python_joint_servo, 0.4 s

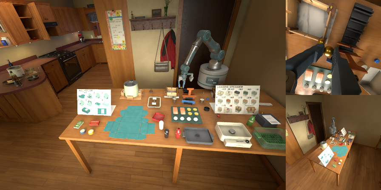R joints 41 45 107 0 27 -56, 431 -346 941, 1 0 -100, -25 97 0, 27. Torso joints 318. Base. Camera 1851 -239 1730, -76 -36 -55, -38 92 -7
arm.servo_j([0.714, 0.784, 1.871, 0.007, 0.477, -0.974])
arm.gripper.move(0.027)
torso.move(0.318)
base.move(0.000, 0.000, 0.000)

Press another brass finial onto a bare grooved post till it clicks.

arm.servo_j([0.914, 0.766, 1.953, -0.013, 0.416, -1.109])
arm.gripper.move(0.000)
